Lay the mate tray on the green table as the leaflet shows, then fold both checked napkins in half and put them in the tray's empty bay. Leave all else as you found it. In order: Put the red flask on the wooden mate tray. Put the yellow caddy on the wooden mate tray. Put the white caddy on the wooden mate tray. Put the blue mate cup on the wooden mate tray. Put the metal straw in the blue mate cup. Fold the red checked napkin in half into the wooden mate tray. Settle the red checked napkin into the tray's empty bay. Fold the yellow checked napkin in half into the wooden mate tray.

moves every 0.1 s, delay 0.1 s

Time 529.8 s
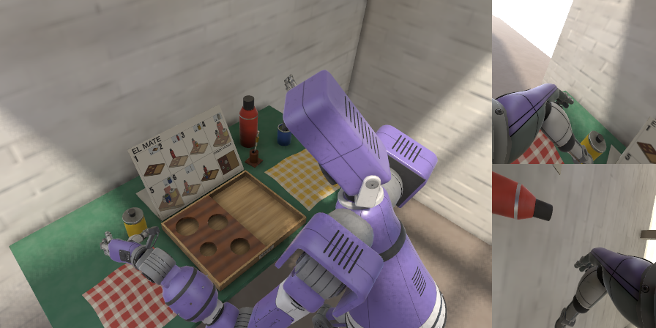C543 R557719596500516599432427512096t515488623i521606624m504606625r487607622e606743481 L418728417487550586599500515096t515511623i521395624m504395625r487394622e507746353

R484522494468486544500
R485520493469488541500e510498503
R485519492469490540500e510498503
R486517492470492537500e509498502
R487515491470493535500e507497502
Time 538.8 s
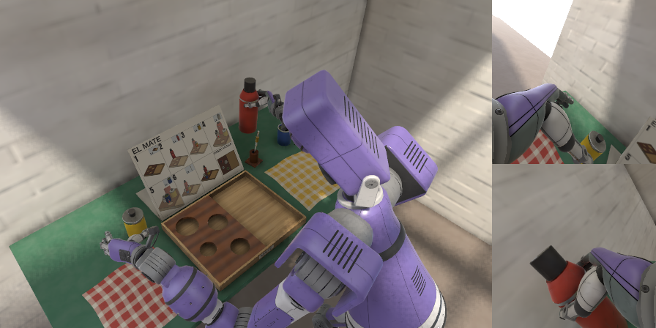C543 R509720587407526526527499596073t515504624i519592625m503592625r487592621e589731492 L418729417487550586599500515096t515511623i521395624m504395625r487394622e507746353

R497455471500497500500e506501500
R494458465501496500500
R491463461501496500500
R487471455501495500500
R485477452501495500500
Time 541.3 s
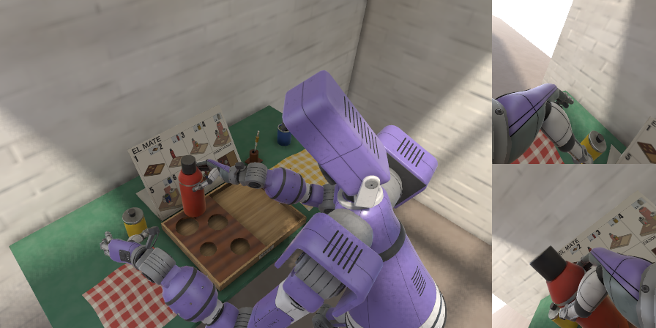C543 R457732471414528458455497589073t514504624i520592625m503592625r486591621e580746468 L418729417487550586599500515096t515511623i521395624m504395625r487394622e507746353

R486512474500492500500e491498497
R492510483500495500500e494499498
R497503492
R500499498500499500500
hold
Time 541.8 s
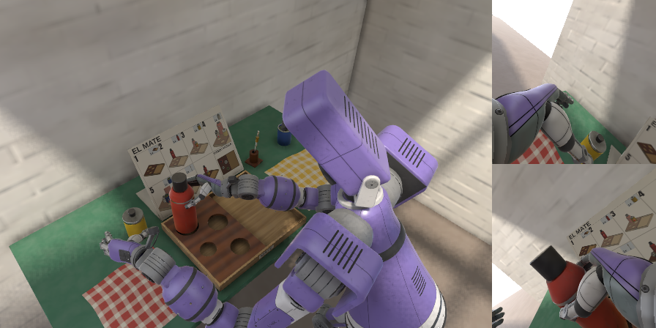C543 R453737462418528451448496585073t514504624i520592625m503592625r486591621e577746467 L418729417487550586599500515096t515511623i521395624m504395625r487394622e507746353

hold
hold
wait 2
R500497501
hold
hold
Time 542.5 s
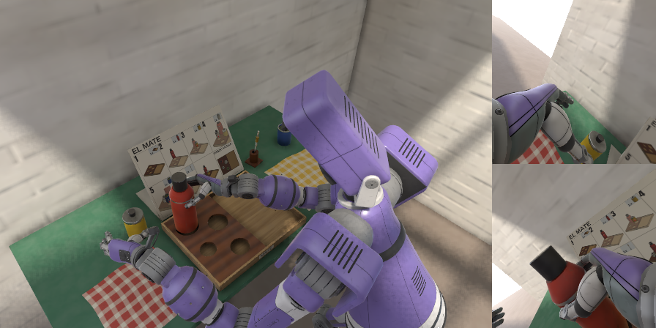C543 R452736462418529451448496585073t514504624i520592625m503592625r486591621e577745467 L418729417487550586599500515096t515511623i521395624m504395625r487394622e507746353

hold
R502502501
R502507501499500500500
R501512501
R501514500
R501515500
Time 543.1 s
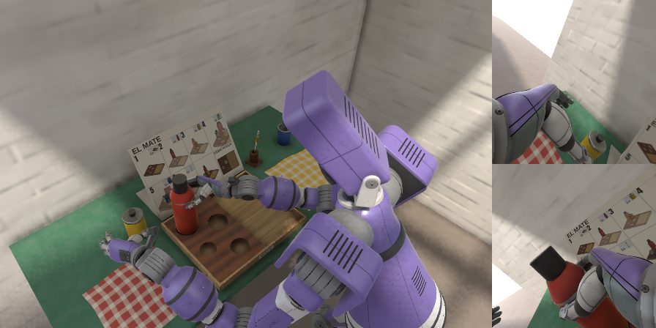C543 R453740463418528451448497585073t514504624i520592625m503592625r486591621e578746466 L418729417487550586599500515096t515511623i521395624m504395625r487394622e507746353

R501512500
R501506500
hold
hold
hold
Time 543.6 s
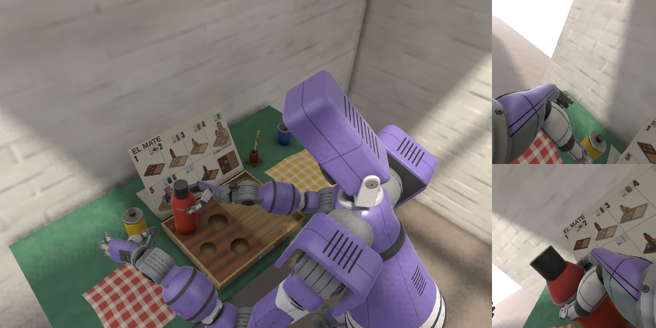C543 R453745463418528451448497585073t514504624i520592625m503592625r487591621e579747465 L418729417487550586599500515096t515511623i521395624m504395625r487394622e507746353

hold
hold
hold
R500499500
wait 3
Le497498491
Le492492475
Le489487464
Le487482462
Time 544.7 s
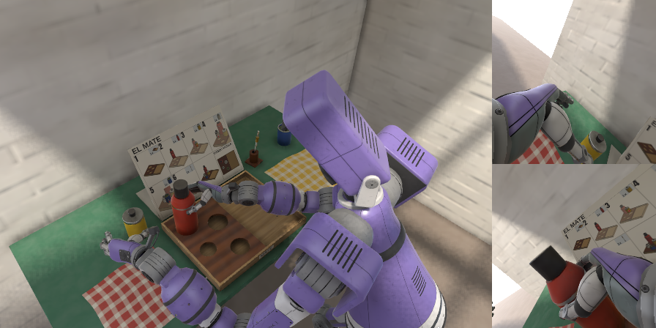C543 R453745463418528451448497585073t514504624i520592625m503592625r487591621e579747465 L418728417486550586599500515096t515511623i521395624m504395625r487394622e504743344

Le487480465
Le486477467
Le486475469
Le486474473
Le486473476
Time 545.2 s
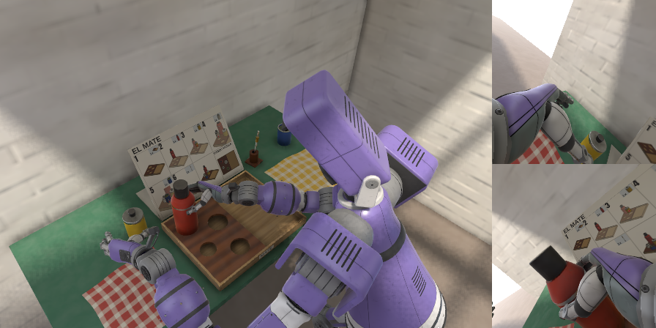C543 R453745463418528451448497585073t514504624i520592625m503592625r487591621e579747465 L418729417486550586599500515096t515511623i521395624m504395625r487394622e497730327

Le491481485
hold
hold
hold
R500500500t504528498i501484501m501492500r500495501 L501503506500498500500
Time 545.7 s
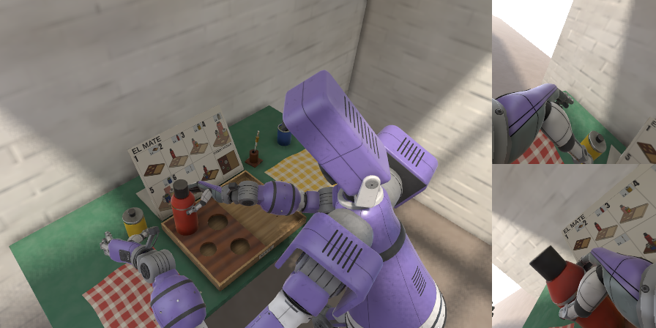C543 R453745463418528451448497585073t515504624i520592625m503592625r487591621e579747465 L418728417487549586599500515096t515511623i521395624m504395625r487394622e495726323

R501499500t501508500i500495500m500498500r500499500 L502507514500496500500
R505498503500500499500t500499500i500501500m500501500r500501500 L504512526499493500500
R510496506t500499500i500501500m500501500r500501500 L506514534499490500500
R515495508t501499500i500502500m500502500r500502500 L509517541499487499500
R518495510t500499500i500502500m500503500r500503500 L510518543499485500500e514526558
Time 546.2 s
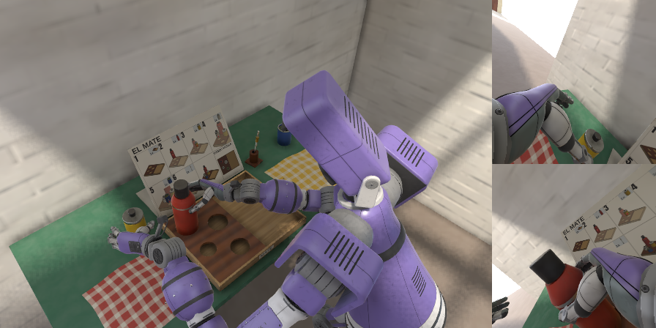C543 R456744465418529451448497585078t514501624i520595625m503594625r487593622e582747467 L420735431475551582595500530096t515511623i521395624m504395625r487394622e498738342

R524493514500500500500t500494500i500506500m500506500r500506500 L502516535500487500500
R530490517500501499500t501489500i501510499m500511500r500510500e528497520 L493515523501490500500
R533483513502504496500t501487499r501508500 L487513511
R533476507504507492500i501505499m501506500r501507500 L487509502500498501500
R531471506506510489500t500497499 L491504498
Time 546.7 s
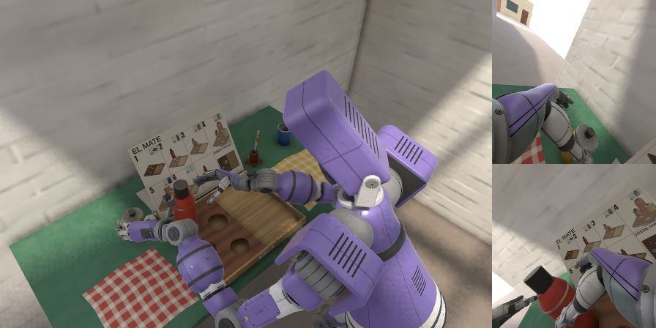C543 R472736472417535457453498588096t515488623i521605624m503605625r487604622e594747474 L416742442462550578590500543096t515511623i521395624m504395625r487394622e501742358

R528470510506511488500
R527469517505511487500
R527468523505511487500e490484522
R527469529505509487500e490479527
R527471533504508487500e492477528
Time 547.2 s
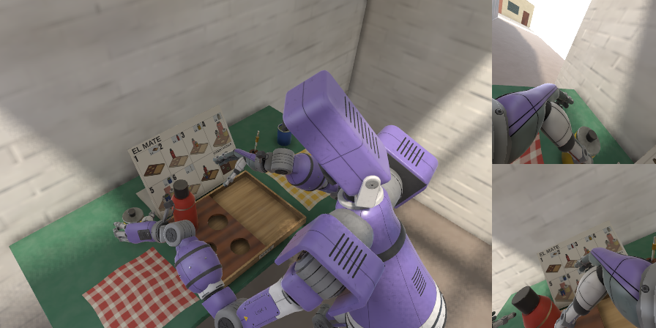C543 R487721482421557477471497596096t515487623i521606624m504606626r488606622e592741482 L415743441462550578590500544096t515511623i521395624m504395625r487394622e501742358

R527473537503506488500e497476529
R527475540502504490500e504475528
R528480542501502492500e514477525
R528485542501500493500
R530490544501498495500
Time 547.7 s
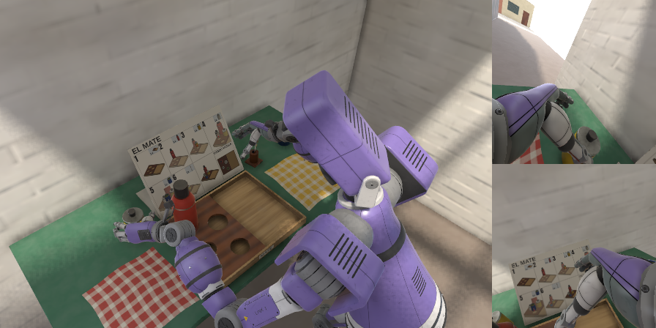C543 R503710504431570484476499597096t515487623i521606624m504606626r488606622e596729496 L415743441462550578590500544096t515511623i521395624m504395625r487394622e501742358

R531494544501496497500
R532501543500494499500
R533506543499492500500
R533512540499491501500
R534516538499490503500
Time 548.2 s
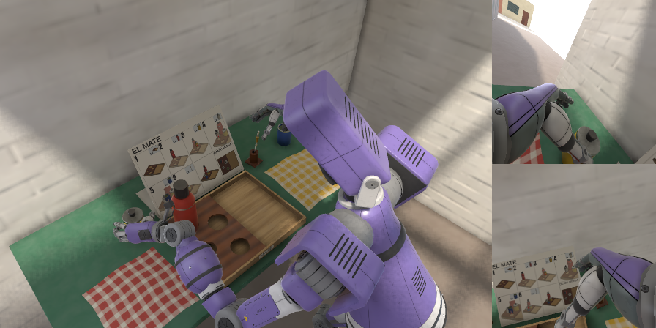C543 R520711527435572475464500593096t515487623i521606624m504606626r488606622e618724498 L415743441462550578590500544096t515511623i521395624m504395625r487394622e501742358

R535522534498489504500
R535526530498489505500
R535531526497490505500
R535534524497490504500
R535536520497490504500
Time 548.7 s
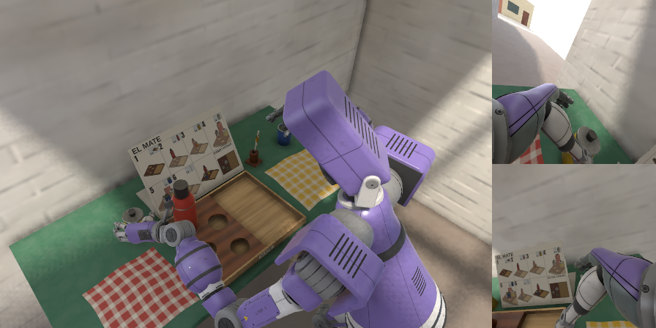C543 R539725542435564459446500584096t515487623i521606624m504606626r488606622e630726492 L415743441462550578590500544096t515511623i521395624m504395625r487394622e501742358

R535537518497490504500
R534534516497492504500
R531529514498494503500
R525521511499496501500
R517513508499498500500
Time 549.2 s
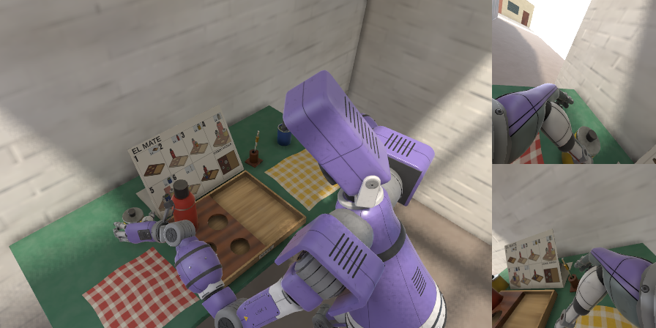C543 R556742550437557447436500577096t515487623i521606624m504606626r488606622e630728490 L415743441462550578590500544096t515511623i521395624m504395625r487394622e501742358

R508506505
R502502502
hold
hold
L498505504
L496512509
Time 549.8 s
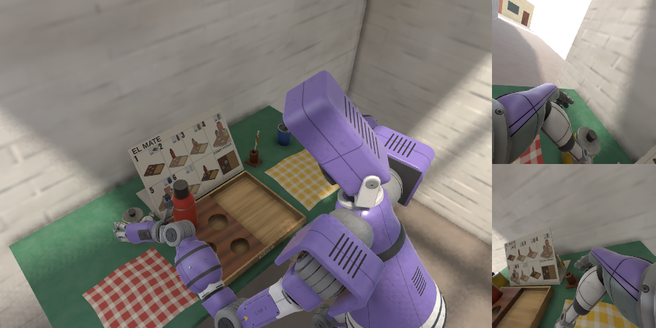C543 R558743551438557447435500576096t515487623i521606624m504606626r488606622e630728491 L415743442462550578590500544096t515511623i521395624m504395625r487394622e501742359

R500500500 L493518515
L491523520
L489527523
L489528523
L490524520e497492523
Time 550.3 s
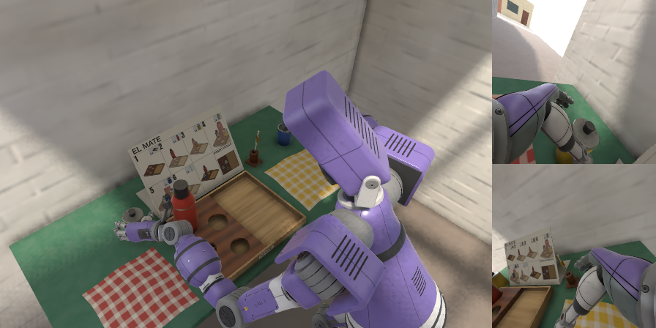C543 R558743551438558447435500576096t515487623i521606624m504606626r488606622e630728491 L410755451462550578590500543096t515511623i521395624m504395625r487394622e501741371

L492520517
L494516513
L496513510
L498507506
hold
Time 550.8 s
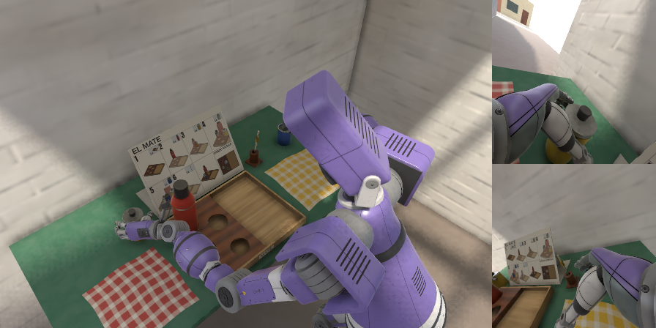C543 R558743551438558447435500576096t515487623i521606624m504606626r488606622e630727491 L407764459462550578590500543096t515511623i521395624m504395625r487394622e500737379

hold
hold
Lt500490501i500505501m500505500r500505500
hold
Lt500492501i500505501m500505500r500505500
Lt500494500i500505500m500505500r500505500
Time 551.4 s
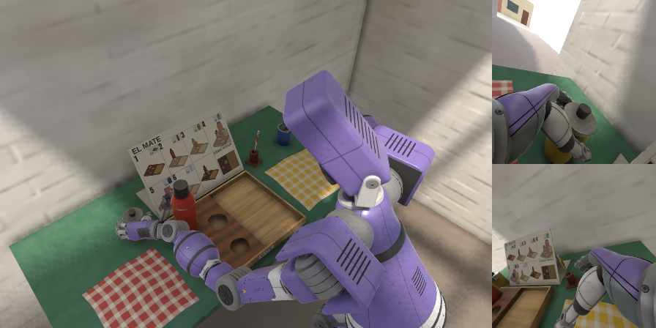C543 R558743551438557447435500576096t515487623i521606624m504606626r488606622e630727491 L407764459462550578590500544087t515502624i521400625m504400625r488399622e500737379

Lt500494500m500505500r500505500
Lt500494500i500504500m500505500r500505500
Lt500494500i500504500m500505500r500505500
Lt500494500i500504500m500505500r500505500
Lt500494500i500504500m500505500r500505500
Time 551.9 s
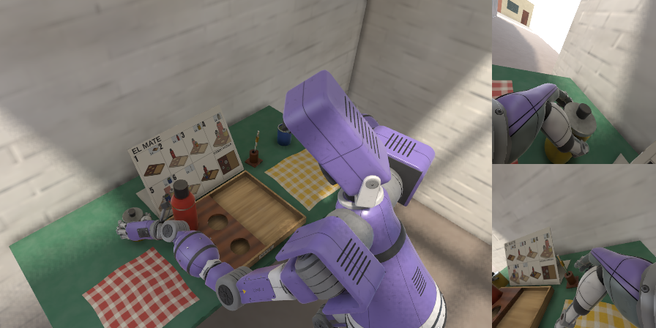C543 R558743551438557447435500576096t515487623i521606624m504606626r488606622e630727491 L407764459462550578590500544071t515493624i521407626m504408625r488407621e500737379

Lt499500500i500504500m500505500r500505500
Lt500501500i500504500m500501500r500505500
Li500499500r500505500
Lt501487500i500504500m500503500r500503500
Lt501474497i500511500m500507499r500503500
Lt502466494i500518499m500510499r500505500
Lm500510499r500506500
